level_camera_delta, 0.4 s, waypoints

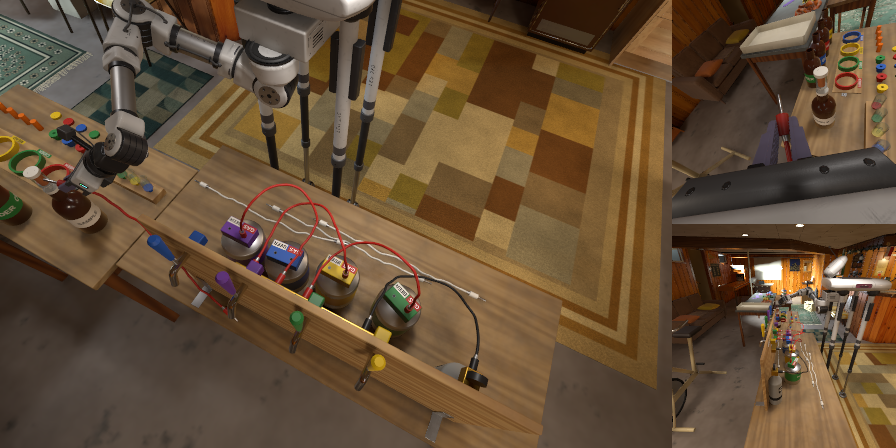R -607 691 460, -85 53 -8, -1 13 99, 16. Base. Camera 1085, 5 88 47, 100 -5 0

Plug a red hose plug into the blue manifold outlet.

R511357507505454526485
